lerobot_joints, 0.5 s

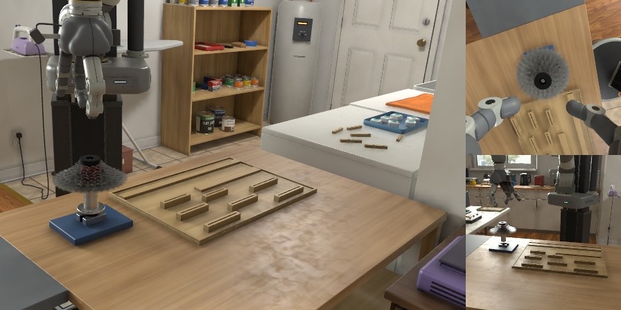R joints -42 38 -59 95 12 80 119, 621 -1 269, 0 -1 -100, -98 -21 0, 61, tips 0 -43 167, 30 118 163, 0 41 169, -30 120 161. Torso joints 786. Base. Camera 1655 -3 529, -91 27 -32, 26 96 7
{"j1.pos": -41.9, "j2.pos": 37.9, "j3.pos": -59.2, "j4.pos": 94.7, "j5.pos": 12.0, "j6.pos": 79.7, "j7.pos": 119.5, "grip.pos": 40, "thumb_x.pos": 0.0, "thumb_y.pos": -42.8, "thumb_z.pos": 166.7, "index_x.pos": 30.3, "index_y.pos": 118.4, "index_z.pos": 162.6, "middle_x.pos": 0.0, "middle_y.pos": 41.0, "middle_z.pos": 168.8, "ring_x.pos": -30.3, "ring_y.pos": 120.2, "ring_z.pos": 161.1, "t1.pos": 786.2, "forward.pos": 0.0, "left.pos": 0.0, "turn_left.pos": 0.0}

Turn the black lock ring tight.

{"j1.pos": -41.9, "j2.pos": 37.2, "j3.pos": -59.6, "j4.pos": 93.6, "j5.pos": 10.1, "j6.pos": 81.9, "j7.pos": 119.3, "grip.pos": 39, "thumb_x.pos": 0.0, "thumb_y.pos": -42.9, "thumb_z.pos": 166.5, "index_x.pos": 30.3, "index_y.pos": 124.6, "index_z.pos": 157.6, "middle_x.pos": 0.0, "middle_y.pos": 40.8, "middle_z.pos": 168.2, "ring_x.pos": -30.3, "ring_y.pos": 125.4, "ring_z.pos": 156.1, "t1.pos": 786.1, "forward.pos": -0.1, "left.pos": 0.0, "turn_left.pos": 0.0}
